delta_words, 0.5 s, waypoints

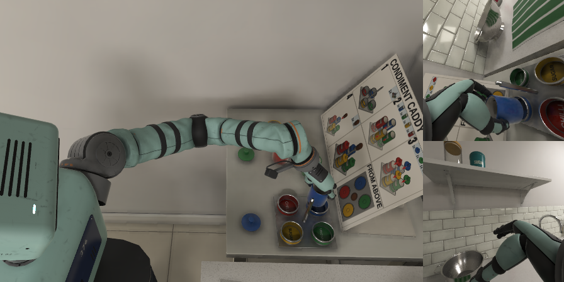R 71 527 -28, 74 51 44, 65 -37 -67, 81, tips 13 -10 103, 18 89 104, 3 89 105. L 262 776 467, 20 94 26, -76 -1 65, 27, tips 13 -13 104, 14 -68 105, 5 -37 53. Base. Camera 874, -1 77 63, 100 2 0

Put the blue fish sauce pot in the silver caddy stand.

R left 1 away 1 tipaway 0 L right 8 down 11 near 5 cw 2 tipright 1 close 15t502475494i502526494m500500501 B500500500
